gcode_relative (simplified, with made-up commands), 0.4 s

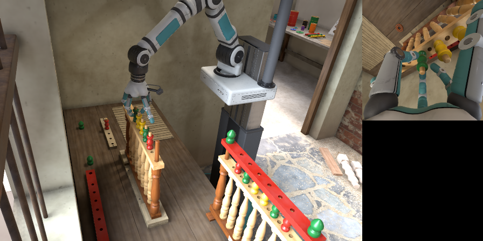R 605 171 358, 5 -2 -100, 100 1 5, 38, tips 0 -27 146, 112 -36 130, 16 22 147, -16 22 147, -113 -37 129. Base. Camera 890 1251 1004, -36 -77 -52, -92 38 7

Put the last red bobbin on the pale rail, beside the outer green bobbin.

G91 G1 X-10.9 Y-14.4 Z42.5 A0.0 B0.2 C-0.9 S38.0
M100 (index) 0.7 0.2 -0.9
